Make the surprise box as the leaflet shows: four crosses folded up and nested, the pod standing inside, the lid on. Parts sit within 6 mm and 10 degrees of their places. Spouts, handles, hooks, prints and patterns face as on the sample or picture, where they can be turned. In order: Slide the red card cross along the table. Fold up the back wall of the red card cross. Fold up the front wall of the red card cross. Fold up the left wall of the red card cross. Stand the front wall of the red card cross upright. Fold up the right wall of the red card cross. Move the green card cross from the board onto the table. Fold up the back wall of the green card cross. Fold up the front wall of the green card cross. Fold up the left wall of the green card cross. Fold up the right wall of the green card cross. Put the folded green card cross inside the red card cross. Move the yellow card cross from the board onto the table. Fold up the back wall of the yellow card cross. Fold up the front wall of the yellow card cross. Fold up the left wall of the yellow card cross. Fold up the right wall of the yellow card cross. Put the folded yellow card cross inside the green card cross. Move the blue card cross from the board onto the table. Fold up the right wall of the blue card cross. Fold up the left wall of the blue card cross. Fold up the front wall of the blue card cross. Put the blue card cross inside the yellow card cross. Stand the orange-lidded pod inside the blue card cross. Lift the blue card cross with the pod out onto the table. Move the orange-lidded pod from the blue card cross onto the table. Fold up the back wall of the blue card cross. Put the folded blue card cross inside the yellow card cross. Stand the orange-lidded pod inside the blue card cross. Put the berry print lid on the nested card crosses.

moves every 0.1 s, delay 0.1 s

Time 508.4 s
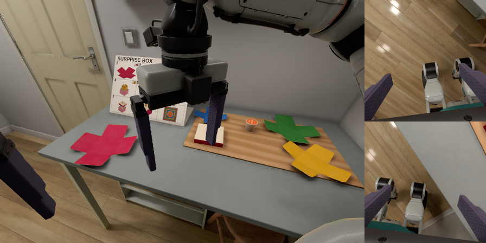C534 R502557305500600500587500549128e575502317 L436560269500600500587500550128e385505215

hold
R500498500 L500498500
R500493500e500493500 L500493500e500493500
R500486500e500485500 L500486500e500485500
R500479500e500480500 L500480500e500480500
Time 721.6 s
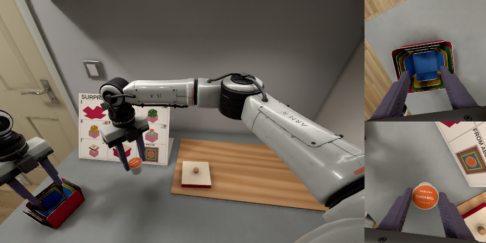C534 R456605341501600498573501569050e527536324 L395612318500600500538500592059e391543242

R488501508
R495501504
hold
R500501501
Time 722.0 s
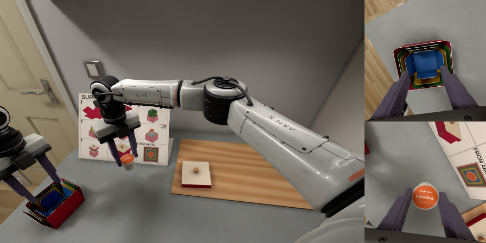C534 R452605344500600499573501569050e524536323 L395610318500600500538500592059e391543243

hold
B500500501
B502500509
B505500523
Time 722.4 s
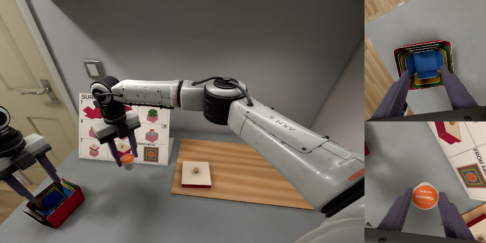C534 R452606344500600500573500569050e524536323 L395610318500600500538500592059e391543243

R499500500 L499500499 B508500538
R498500499 L498501499 B510501551
L498500499 B512501561
B513501567
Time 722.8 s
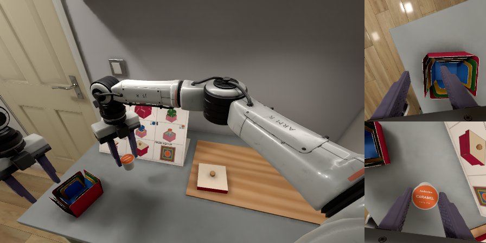C534 R451606344500600499573500569050e523536323 L394610318500600500538500592059e391543242

R499500500 B514501568
B513500565
R500500500 B512500558
B510501548
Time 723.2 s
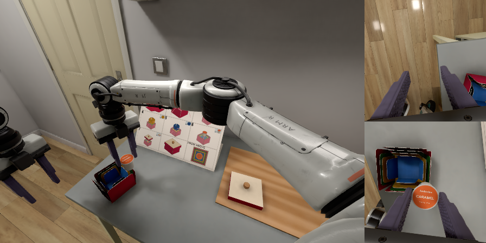C534 R451606344500600499573500569050e523536323 L394610317500600500538500592059e391543242

B507501535
R501500501 L501500500 B503500520
hold
L502499501
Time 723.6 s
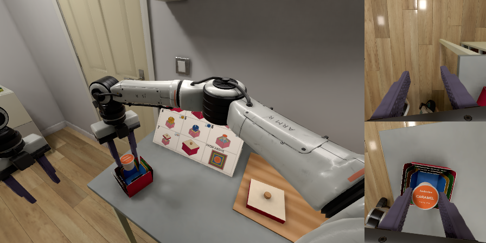C534 R451606344500600500573500569050e523536323 L395610318500600500538500592059e391543242

R501500500
hold
hold
L500500500
hold
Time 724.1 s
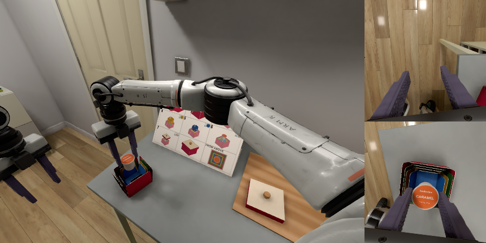C534 R452606344500600500573500569050e524536323 L395610318500600500538500592059e391543242

hold
R500505500
R501510500
R502519501
R503526502
